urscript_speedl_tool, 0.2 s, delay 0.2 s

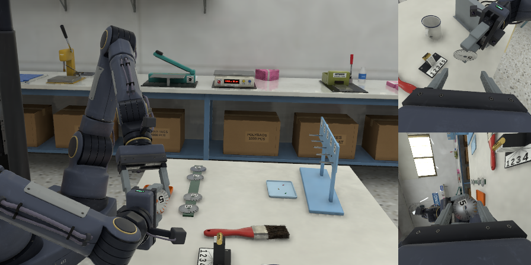R -86 397 820, 20 13 97, -2 99 -13, 59. L -110 403 873, 24 69 -68, -91 -8 -41, 78. Base. Camera 566, 0 28 96, 100 -2 0

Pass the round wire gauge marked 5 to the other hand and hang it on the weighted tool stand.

speedl(in_tool([0.000, 0.000, 0.000, 0.00, 0.00, 0.00]), a=5) # right
rq_move(148) # right
speedl(in_tool([-0.002, -0.002, -0.002, 0.00, 0.00, 0.00]), a=5) # left
rq_move(74) # left
set_base([0.000, 0.000, 0.00])
